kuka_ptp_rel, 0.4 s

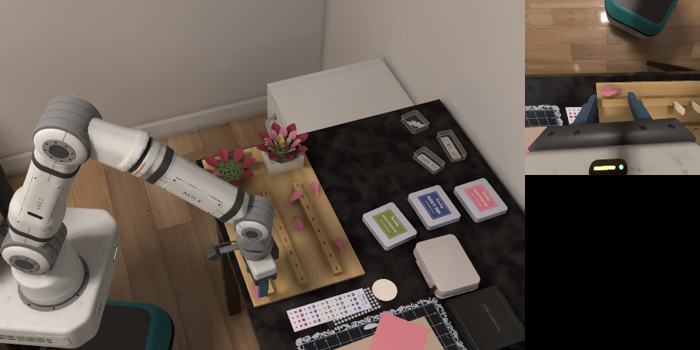R joints 3 20 108 0 53 -30, 544 -23 54, 0 0 -100, -46 89 0, 56. Torso joints 290. Base. Camera 642 -741 1258, -7 64 -76, 100 9 -2

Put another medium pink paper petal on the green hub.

PTP_REL {A1 0.27, A2 0.60, A3 0.35, A4 -0.04, A5 -1.06, A6 0.14}
